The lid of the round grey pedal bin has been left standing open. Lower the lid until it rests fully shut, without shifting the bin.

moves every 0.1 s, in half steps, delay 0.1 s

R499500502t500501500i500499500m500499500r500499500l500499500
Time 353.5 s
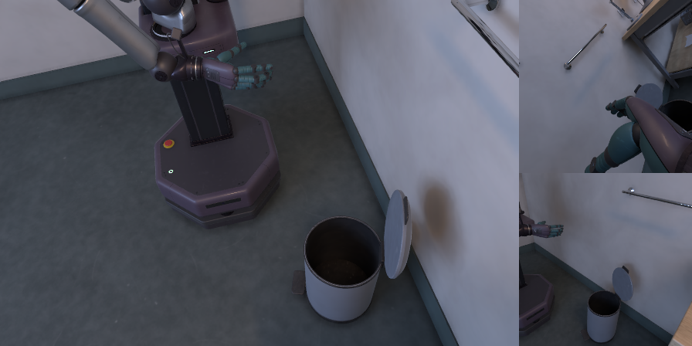C553 R476669469582510557556508418096t515488623i521606624m504606625r487607622l472604602e373590463

R505498498497500501500t500512501i500488501m500488500r500488500l500491505
R515498489492498504500t500512501i500486501l500492504
R531496473483494506500t500514501i500487500m500488500r500489500
R553496456471492508500t500513500i500488500m500488500r500488500l501489503
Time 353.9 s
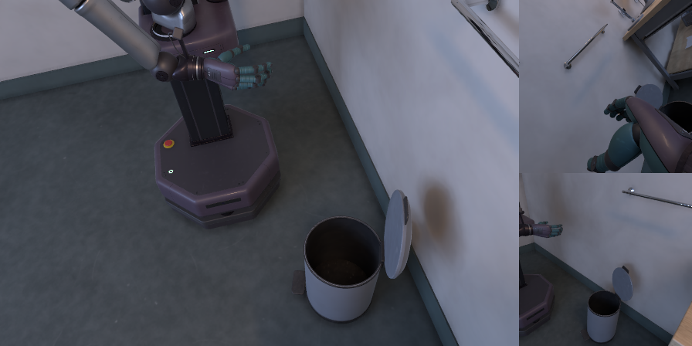C553 R478669467581514557557506418077t515501624i521591625m504594625r488594622l472594607e375589463

R578492435462490511500t500513500i500488500m500488500r500488500l500487502
R600490416452488514500t500512500i500488500m500488500r500489500l500488501
R615488402446486518500t500511500i500489500m500488500r500488500
R626488397444484520500t500508500i500495500m500495500r500495500
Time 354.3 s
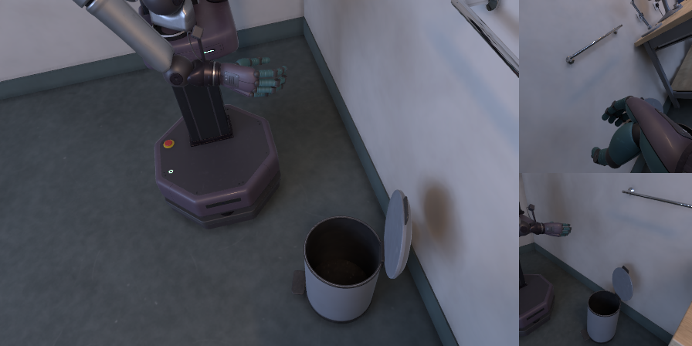C553 R492669454574535557563490423045t515517625i521576625m504578625r488579622l473579610e386586459

R629488394442484519500t500502500i500497500m500495500r500495500l500498499
R629488394442484519500t500498500m500499500r500496500l500496500
R630488393442486519500t500505499i500495499m500497499
R630488393442486517500t500501500i500499500m500499500
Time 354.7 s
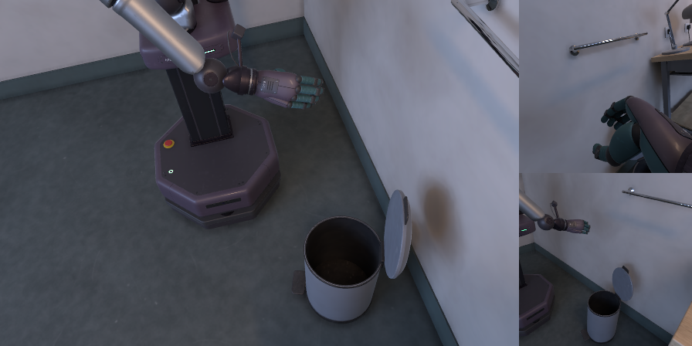C553 R514668435563561548573475436038t515520624i521572625m504574625r488573622l473575609e403586453

R630490393442486517500t500507499i500497500m500498500
R629492394442486519500t500499500i500501500m500501500
R628492396439486520500t500499500i500502500m500499500
R626492397439486520500i500502500
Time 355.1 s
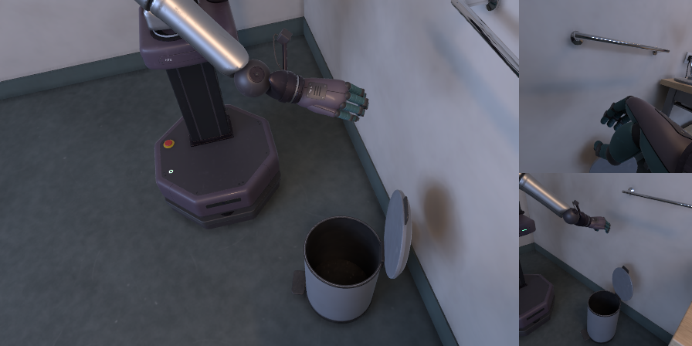C553 R536668416552580530581465454035t515522624i521571625m504573625r488572622l473575610e424588451

R620494402437484519500
R614496406437484519500
R604496417439484520500
R591496427442486519500
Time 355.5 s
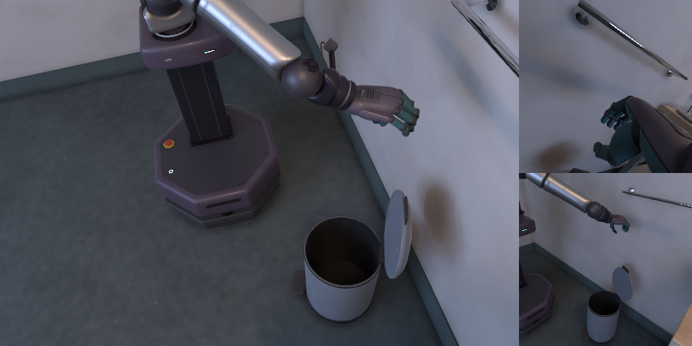C553 R555667399540591504589462476036t515521624i521572625m504572625r488572622l473575610e446595452

R570498445451488516500
R548500462464492512500
R525500477476494508500
hold
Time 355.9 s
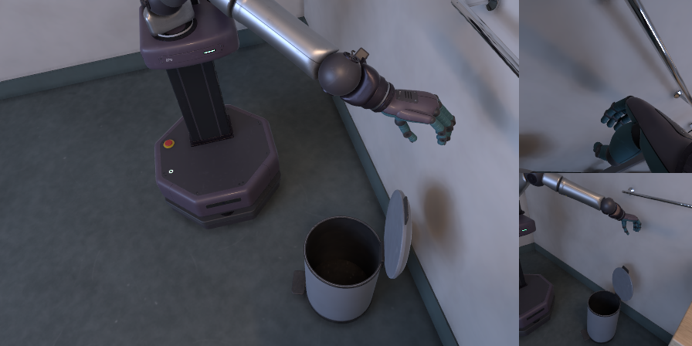C553 R565667391533593485593465490036t515521624i521572625m504572625r488572622l473575610e458602454

hold
R498498499
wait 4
R495496502
hold
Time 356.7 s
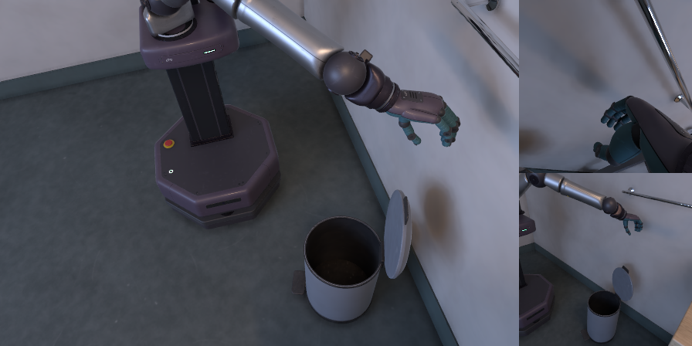C553 R566667390532593483594466491036t515521624i521572625m504572625r488572622l473575610e459603454

hold
hold
hold
R497500503
R497508503e507510505
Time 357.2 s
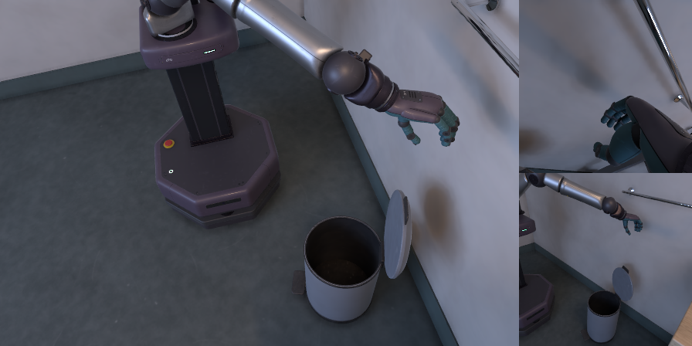C553 R565667390532593483594466491036t515521624i521572625m504572625r488572622l473575610e459602454

R497518501e507522505
R497532501e505536504
R497542501e502546501
R499554502e501554498
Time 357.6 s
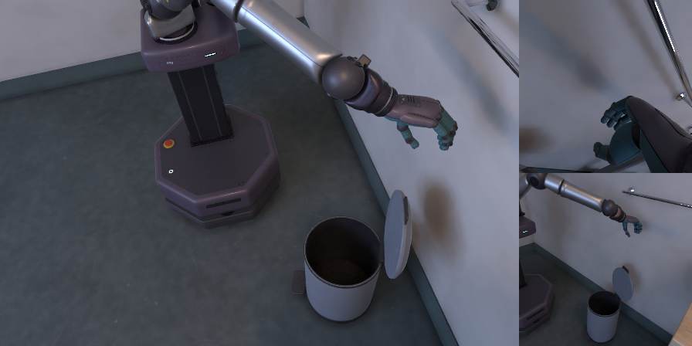C553 R565672390532593483594466491036t515521624i521572625m504572625r488572622l473575610e459607455

R499558502e501556496
R497552501e501554498
R497550501e501554498
R497546501e502552501
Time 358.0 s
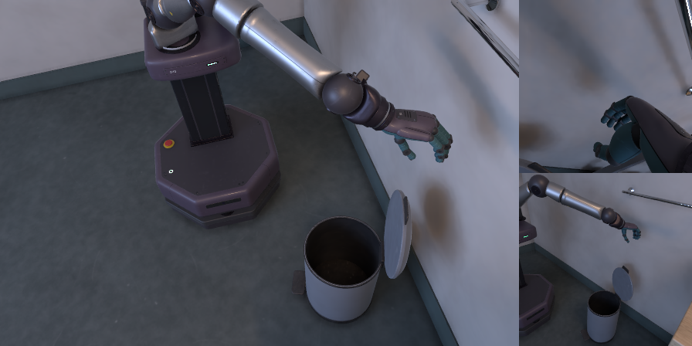C553 R565682390532593483594466491036t515521624i521572625m504572625r488572622l473575610e459616454

R497546501e502550501
R497544501e502548501
R497544503e500548500
R497544501e500550500
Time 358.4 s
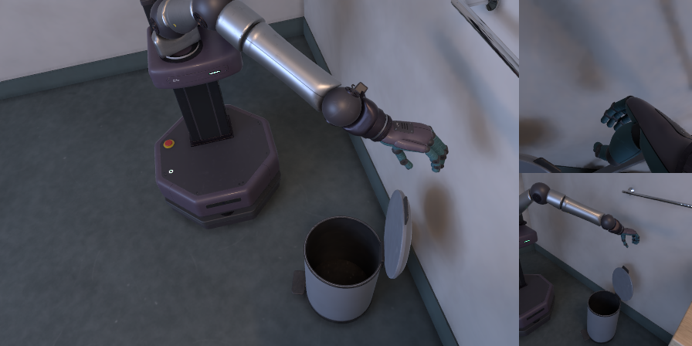C553 R565690390532593483594466491036t515521624i521572625m504572625r488572622l473575610e459624454

R497544501e502550501
R499544502e502550501
R499544502e502550501
R499544502e502550501
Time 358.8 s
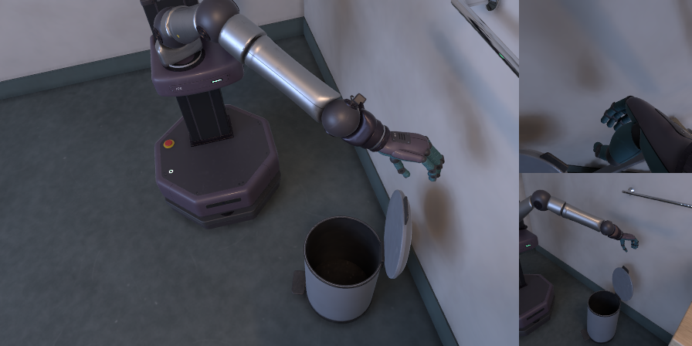C553 R565698390532593483594466491036t515521624i521572625m504572625r488572622l473575610e459632454

R497544501e502550501
R497544501e502550501
R497546501e500552500
R497548501e500552500
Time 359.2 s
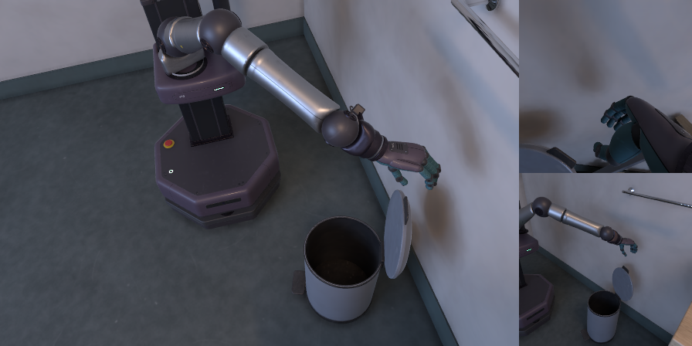C553 R565706390532593483594466491036t515521624i521572625m504572625r488572622l473575610e459640454

R497548501e500552500
R497546501e502552501
R499548502e502554501
R499548502e502554501
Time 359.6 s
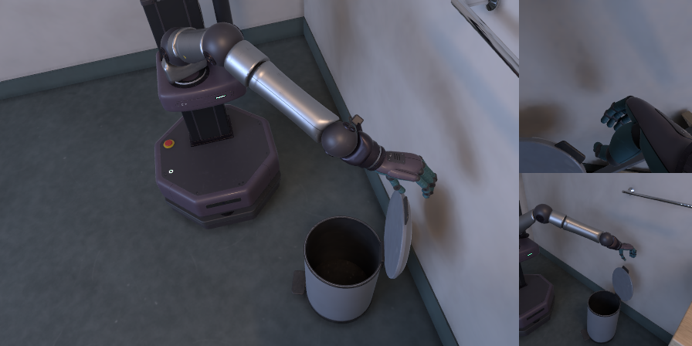C553 R565715390532593483594466491036t515521624i521572625m504572625r488572622l473575610e459649454

R499548502e500554500
R497546501e502552501
R497538501e501548503
R497526501e500538504
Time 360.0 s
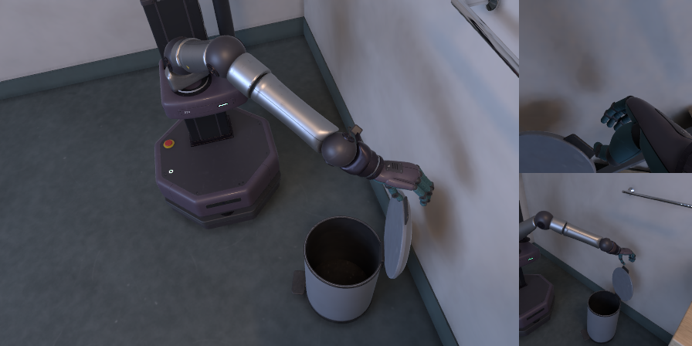C553 R565723390532593483594466491036t515521624i521572625m504572625r488572622l473575610e459657454

hold
hold
hold
hold
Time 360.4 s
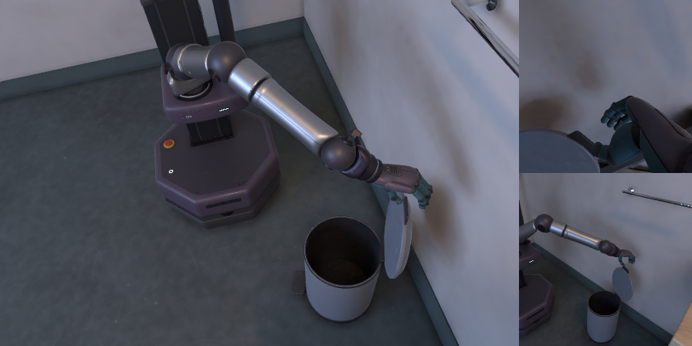C553 R565724390532593483594466491036t515521624i521572625m504572625r488572622l473575610e459660455

R499514502i500501500r500499500l500499500
R499528502t500506500i500498500m500499500r500497500l500496500
R497548503t500504500i500496500m500496500r500497500l500497500
R497558503t501509498m500497499r500496500l500496500
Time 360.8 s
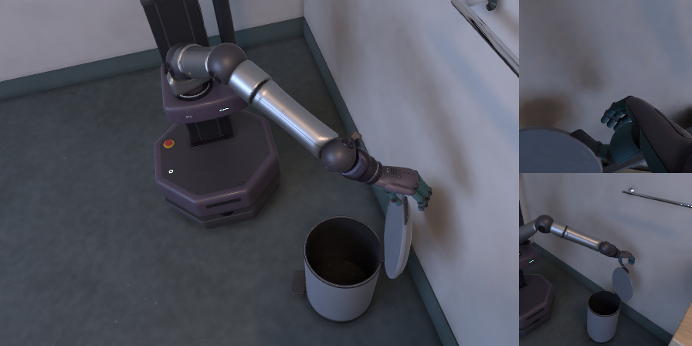C553 R565729390532593483594466491030t515525624i521570625m504571625r488570622l473572610e459661454

R495560502t500502500i500497500m500496500
R490554503500500496500t500507499i500496500m500498500
R477538504499502491500t501517495i500491498m500496499
R461524507500502487500t500501500i500498500m500499500
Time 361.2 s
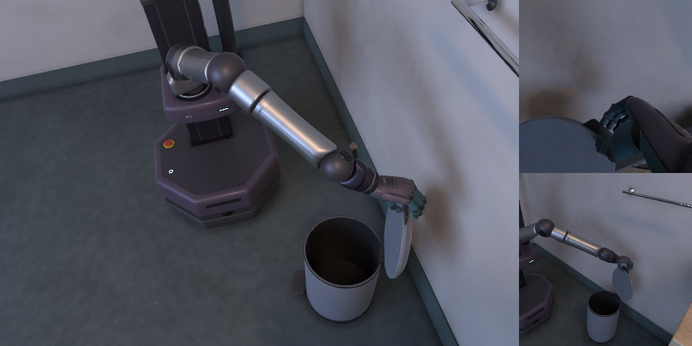C553 R564738391534592483593464491015t516535622i521564625m504567625r488567622l473569610e457665450

R443510509502502484500t499492502i500503501
R430504510503500482500t499488503i500505501m500502501r500501500l500501500
R419506512503500480500i500503500
R408512513503500480500t500497500i500502500
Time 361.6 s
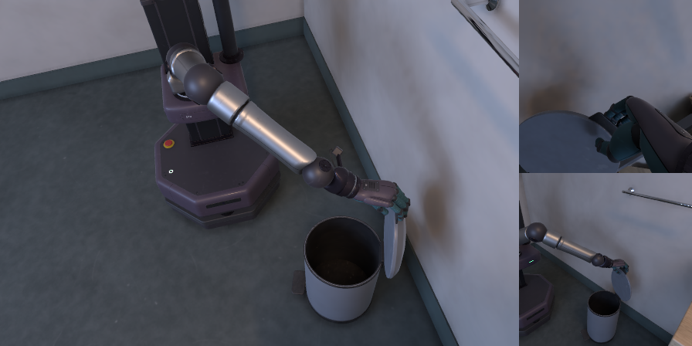C553 R554740392543589483589455490025t515528624i521568625m504567625r488568622l473570610e439666441

R394520514506500479500t500498500
R386526515508500479500i500501500m500501500r500501500e339574457
R379536515510498480500e348578471
R380546517510494480500t500498501i500501500m500502500r500502500l500502500e362576487
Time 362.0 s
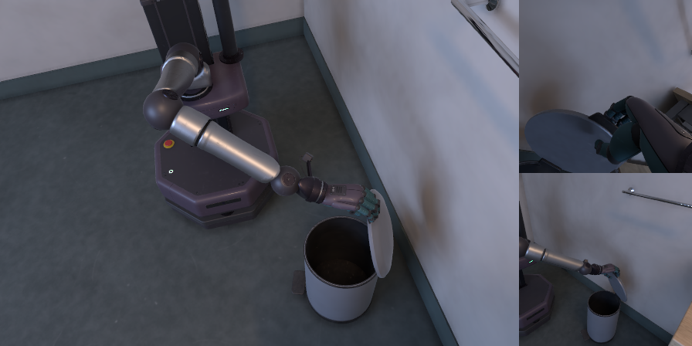C553 R536744395553584486583446488029t515526624i521570626m504569625r488569622l473570610e412678433

R383558516509492482500m500501500
R387568516508490484500t500497500i500502500m500503500r500503500l500503500
R394580516508490484500i500501500m500502500
R403590515507488486500t500496500i500503500m500504500r500503500l500504500
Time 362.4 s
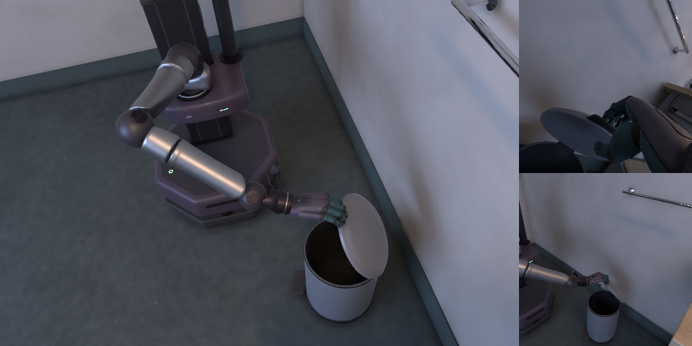C553 R517755397562578493577438489034t515523624i521572626m504571625r488572622l473573610e392691433

R416598514506486485500
R429602512502486484500t501496500i500504500m500504500r500504500l500504499
R443604511500488483500e480590508
R453602510498490482500t500496500i500503500m500503500r500503500l500503500e493592508
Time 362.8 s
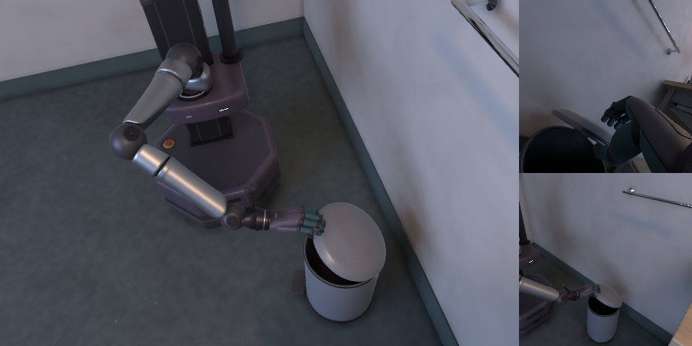C553 R504772400569572499572431493042t515518624i521576626m504576625r487576622l473578609e385705434

R465592508496490482500
R472584507496492483500t500497500i500502500m500502500r500502500l500502500
R479570505496494483500
R483558504497496486500l500501500
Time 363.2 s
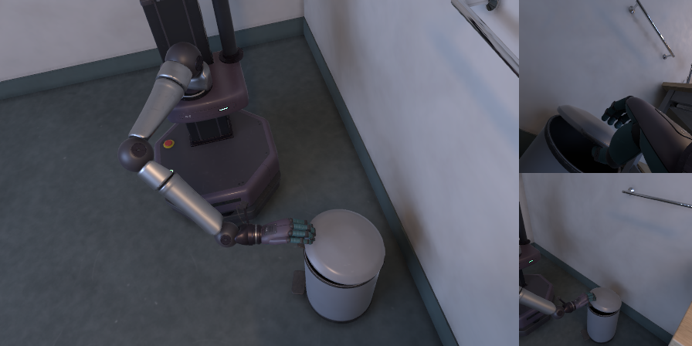C553 R499787401576564501564424498049t515514625i521578626m504578626r487578622l472580609e385720436

R488544504498496489500
R490532503498498493500i500501500m500501500r500501500l500501500
R495524502498498495500
R496518500498500495500
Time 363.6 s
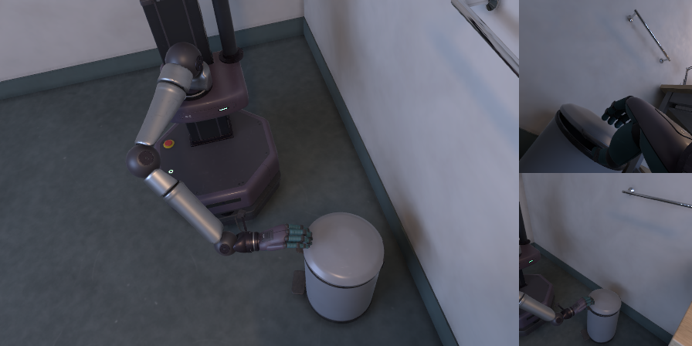C553 R498793401580560502560420500050t515514625i521579626m504579626r487579622l472581609e387727438

R497514501
R498510499t500502500
R500508500
R500508500
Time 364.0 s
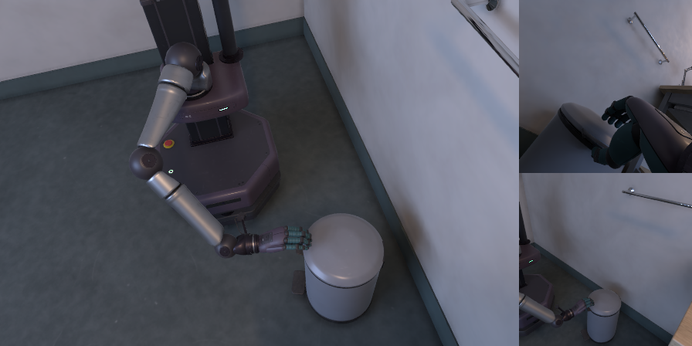C553 R497795401581559501559419501050t515514625i521579626m504579626r487579622l472581609e388730438

R500508500t500502499
R500508500
hold
hold
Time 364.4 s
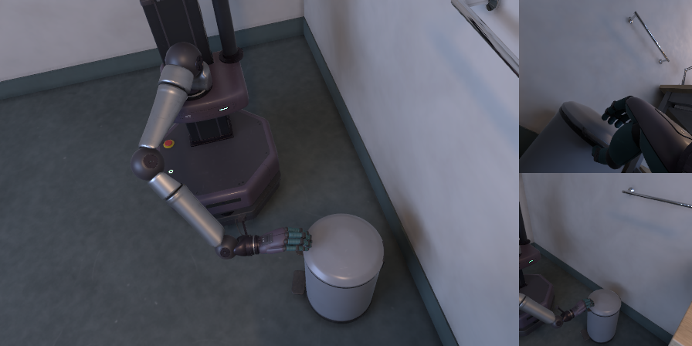C553 R497797401581559501559419501048t515516624i521579626m504579626r487579622l472581609e389731438

R499500502t500499501
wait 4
R502500501
hold
hold
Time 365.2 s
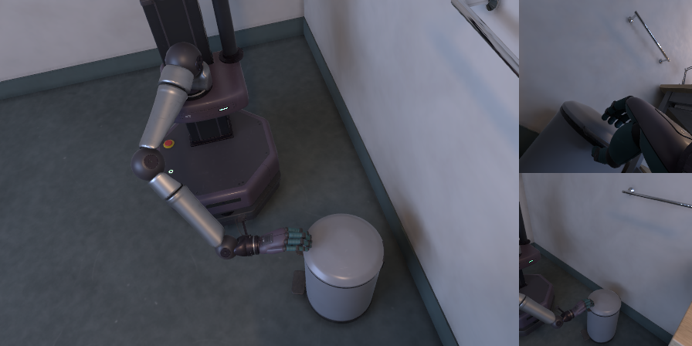C553 R498797401581559501559419501049t515515625i521579626m504579626r487579622l472581609e389731438

R500498500
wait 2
R486498503t500488500i500512500m500511500r500512500l501508500
R469496508t500477500i500523500m500523500r500522500l500518496
R447486516498502506500t500476498i500524498m500524499r500525499l500518494
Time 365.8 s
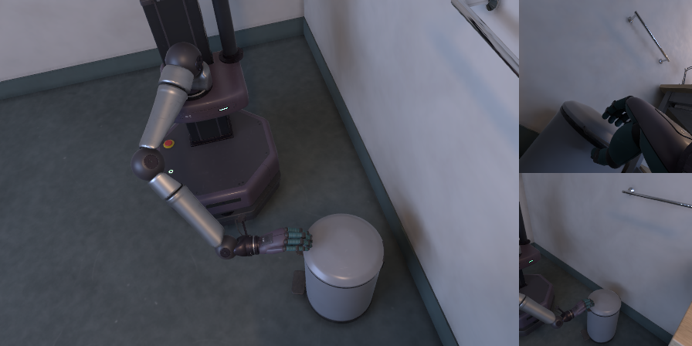C553 R496797402581559501559419501074t515503626i521592626m504591626r487591622l473591608e387731439

R431472525497504514500m500516499l499513494
R429454535493508525500
R433440541490512533500m500502500r500501500e408386519
R442426547490512537500t500499500e414370525
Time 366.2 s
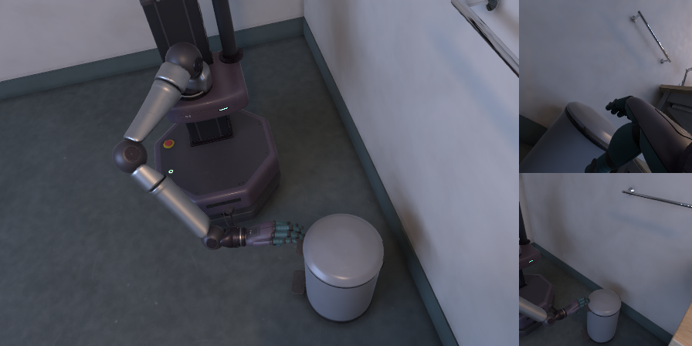C553 R485791406573568496568427500096t515489623i521606624m504606625r487607621l472604602e373719442

R447414551490512539500e422366533
R451402552490512537500
R452394555491510531500
R456392554493508523500e454368555
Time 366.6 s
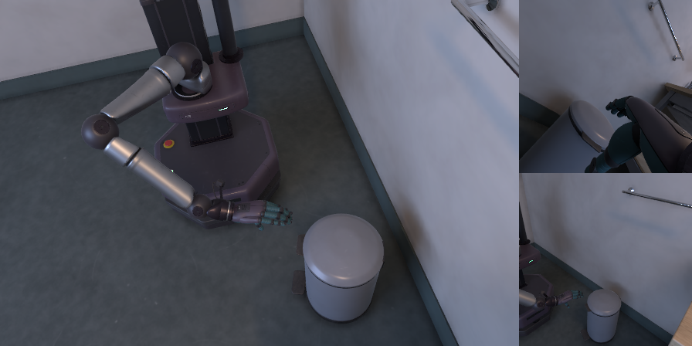C553 R475776414557581486582443499096t515488623i521606624m504607625r487607621l471604602e360696449

R461398552496504516500
R472416541498502510500
R481440529
R490466515
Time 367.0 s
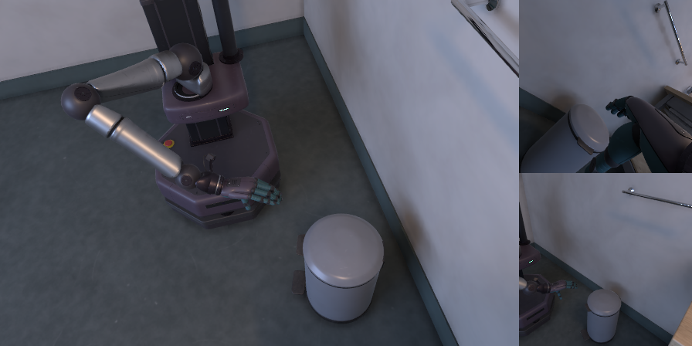C553 R469761421550585484586449498096t515488623i521606624m504607625r487607621l471604602e356679457

hold
hold
R499498502
hold
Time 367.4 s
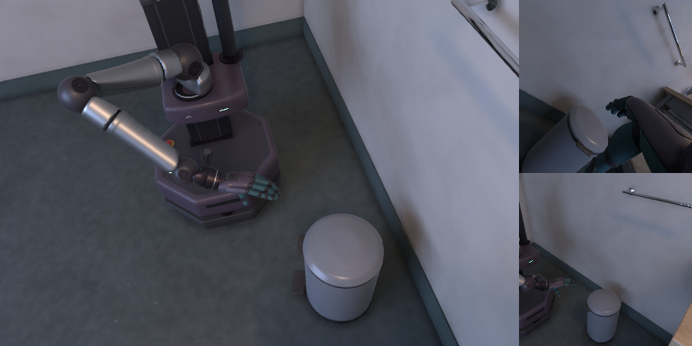C553 R469759422550585484586449498096t515488623i521606624m504607625r487607621l471604602e355677458

hold
hold
hold
hold
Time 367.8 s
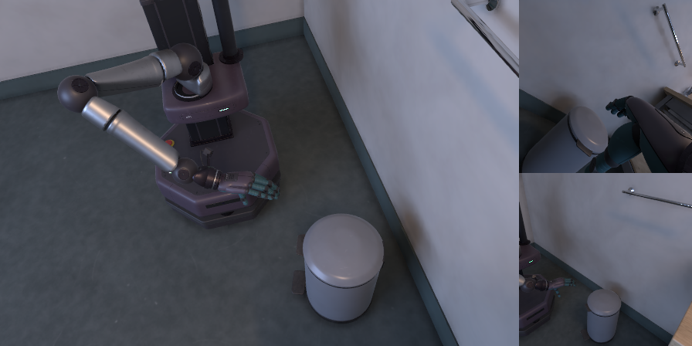C553 R469760422550585484586449498096t515488623i521606624m504607625r487607621l471604602e355677458

hold
hold
hold
hold
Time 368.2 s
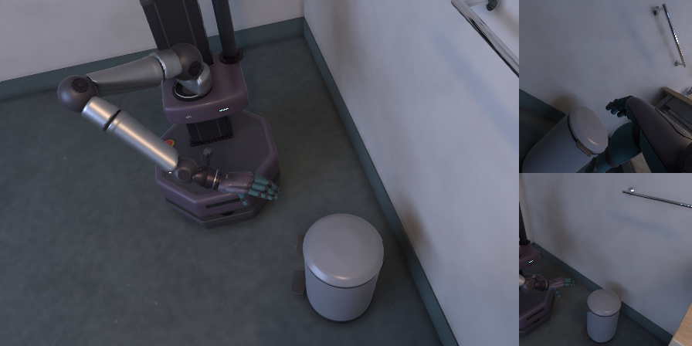C553 R469760422550585484586449498096t515488623i521606624m504607625r487607621l471604602e355677458

done
